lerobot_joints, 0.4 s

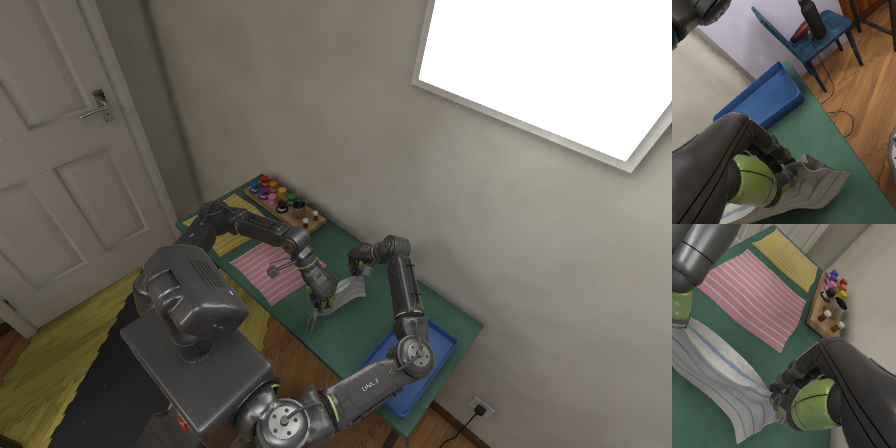R joints 82 20 -73 70 102 -73 -44, 541 -7 124, 0 -1 -100, 1 100 -1, 0, tips 18 46 122, 23 57 127, 4 52 125, -13 47 122, -28 49 109. L joints 78 34 -75 116 92 -65 -11, 369 0 124, 0 0 -100, -1 100 0, 0, tips 18 -45 122, 21 -60 128, 4 -53 124, -13 -48 122, -27 -49 109. Torso joints 334. Base. Camera -57 -393 1076, 54 44 -72, 67 -74 5
{"right_j1.pos": 81.6, "right_j2.pos": 20.0, "right_j3.pos": -73.0, "right_j4.pos": 69.7, "right_j5.pos": 102.1, "right_j6.pos": -72.8, "right_j7.pos": -43.9, "right_grip.pos": 0, "right_thumb_x.pos": 18.3, "right_thumb_y.pos": 45.7, "right_thumb_z.pos": 122.2, "right_index_x.pos": 22.6, "right_index_y.pos": 57.1, "right_index_z.pos": 127.4, "right_middle_x.pos": 4.3, "right_middle_y.pos": 51.8, "right_middle_z.pos": 124.7, "right_ring_x.pos": -12.5, "right_ring_y.pos": 47.0, "right_ring_z.pos": 122.1, "right_little_x.pos": -27.6, "right_little_y.pos": 48.8, "right_little_z.pos": 109.3, "left_j1.pos": 78.4, "left_j2.pos": 34.5, "left_j3.pos": -74.8, "left_j4.pos": 115.6, "left_j5.pos": 91.6, "left_j6.pos": -65.3, "left_j7.pos": -11.1, "left_grip.pos": 0, "left_thumb_x.pos": 18.0, "left_thumb_y.pos": -45.2, "left_thumb_z.pos": 122.2, "left_index_x.pos": 20.7, "left_index_y.pos": -59.6, "left_index_z.pos": 127.7, "left_middle_x.pos": 3.8, "left_middle_y.pos": -52.6, "left_middle_z.pos": 124.1, "left_ring_x.pos": -12.8, "left_ring_y.pos": -47.9, "left_ring_z.pos": 121.8, "left_little_x.pos": -27.4, "left_little_y.pos": -49.2, "left_little_z.pos": 109.2, "t1.pos": 334.3, "forward.pos": 0.0, "left.pos": 0.0, "turn_left.pos": 0.0}

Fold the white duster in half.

{"right_j1.pos": 81.6, "right_j2.pos": 20.0, "right_j3.pos": -73.0, "right_j4.pos": 69.7, "right_j5.pos": 102.1, "right_j6.pos": -72.8, "right_j7.pos": -43.9, "right_grip.pos": 0, "right_thumb_x.pos": 17.6, "right_thumb_y.pos": 58.4, "right_thumb_z.pos": 116.7, "right_index_x.pos": 19.3, "right_index_y.pos": 38.1, "right_index_z.pos": 120.1, "right_middle_x.pos": 4.5, "right_middle_y.pos": 48.1, "right_middle_z.pos": 122.8, "right_ring_x.pos": -12.5, "right_ring_y.pos": 46.9, "right_ring_z.pos": 122.1, "right_little_x.pos": -27.5, "right_little_y.pos": 48.8, "right_little_z.pos": 109.3, "left_j1.pos": 78.4, "left_j2.pos": 34.5, "left_j3.pos": -74.8, "left_j4.pos": 115.6, "left_j5.pos": 91.6, "left_j6.pos": -65.3, "left_j7.pos": -11.1, "left_grip.pos": 0, "left_thumb_x.pos": 17.9, "left_thumb_y.pos": -58.3, "left_thumb_z.pos": 116.1, "left_index_x.pos": 20.3, "left_index_y.pos": -40.2, "left_index_z.pos": 120.3, "left_middle_x.pos": 4.7, "left_middle_y.pos": -50.6, "left_middle_z.pos": 122.0, "left_ring_x.pos": -12.8, "left_ring_y.pos": -48.6, "left_ring_z.pos": 121.8, "left_little_x.pos": -27.3, "left_little_y.pos": -49.2, "left_little_z.pos": 109.2, "t1.pos": 334.3, "forward.pos": 0.0, "left.pos": 0.0, "turn_left.pos": 0.0}
